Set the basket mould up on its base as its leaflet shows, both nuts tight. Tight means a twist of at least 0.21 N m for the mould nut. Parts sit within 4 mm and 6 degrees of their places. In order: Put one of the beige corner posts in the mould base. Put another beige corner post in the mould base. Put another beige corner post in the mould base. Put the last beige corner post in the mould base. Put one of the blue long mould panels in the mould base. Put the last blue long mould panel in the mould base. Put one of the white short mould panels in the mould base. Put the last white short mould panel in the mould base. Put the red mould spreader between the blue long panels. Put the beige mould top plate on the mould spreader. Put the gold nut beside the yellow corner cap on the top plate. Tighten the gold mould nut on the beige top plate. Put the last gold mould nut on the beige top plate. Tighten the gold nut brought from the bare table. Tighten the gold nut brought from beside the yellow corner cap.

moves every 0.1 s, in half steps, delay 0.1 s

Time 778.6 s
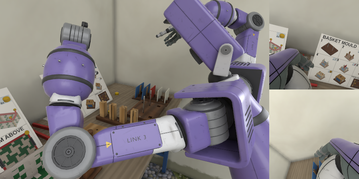C521 R538513478424555534554525580096t515488623i521606624m504606625r487607622e633494452 L449547403530568568595472486096t515512623i521394624m504394625r487393622e469562315

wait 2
Li501500500r500511501
Li502500500m501500500r500542494
Li502500500m502500500r502564467
Lr503551448
Lr502524455
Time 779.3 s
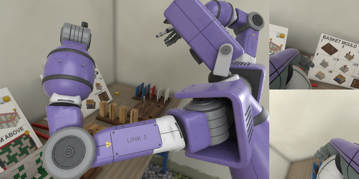C521 R538513478424555534554525580096t515488623i521606624m504606625r487607622e633494452 L449547403530568567595472486096t515512623i523395624m505394625r488449603e469562315

Lr501503476
Lr500500492
Lr500499496
R500496500 L500496500r500500498
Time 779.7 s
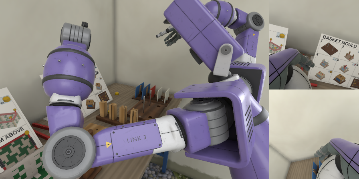C521 R538513478424555534554525580096t515488623i521606624m504606625r487607622e633494452 L449547403530568567595472486096t515512623i523394624m506394625r490460568e469562315

R500488498e505482485 L500486500e501494506
R502474498e507464475 L502474500e500484508
R502462498e509450473 L500462498e502474509
R502452498e507446475 L500452498e502464511
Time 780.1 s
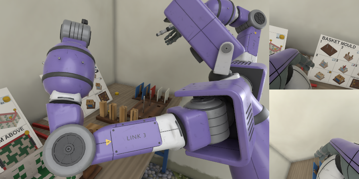C521 R538510478424555534554525581096t515488623i521606624m504606625r487607622e633490449 L449544403530568567595472486096t515512623i523394624m506394625r490460566e469560317

R500444498502500500500e505444474 L500444500500500500500e501458514
R500446500e504448478 L500446500e502458513
R500452500e504450480 L500450500502500502500e503460507
R502460500e503452484 L500458500e504462503
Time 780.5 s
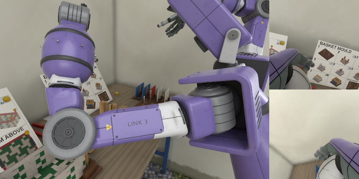C521 R538499477423554535554524581096t515488623i521606624m504606625r487607622e634479444 L449533403530567568595472486096t515512623i523394624m506394625r490460566e469552319

R502458498e505452487 L500460500e504462503
R500454498500500502500e503450486 L502456498e506458503
R500452498e503446484 L502450498e506454503
R502452500e503444482 L500450500e506452501
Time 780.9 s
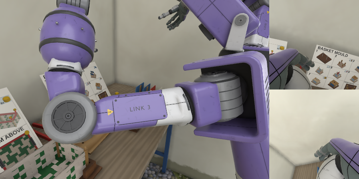C521 R539489477423554535554525581096t515488623i521606624m504606625r487607622e635466440 L449523403529567568595473486096t515512623i523394624m506394625r490460566e471541320

R502454500e503446482 L500452500e508452501
R502452498e503446482 L500454500e508454500
R500456498e503448486 L502458498e508456500
R500456500e502448490 L502456500e510456500
